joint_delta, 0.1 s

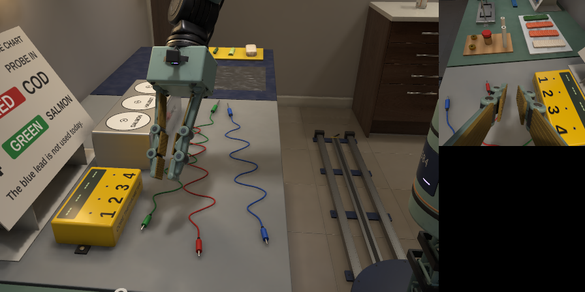R joints -7 42 111 72 42 49, 774 307 126, 8 65 -75, 97 -22 -8, 23. Torso joints 155. Base. Camera 607 932 526, 9 -87 -48, -100 -10 -1

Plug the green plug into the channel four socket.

R525548488567550355500 B500500500
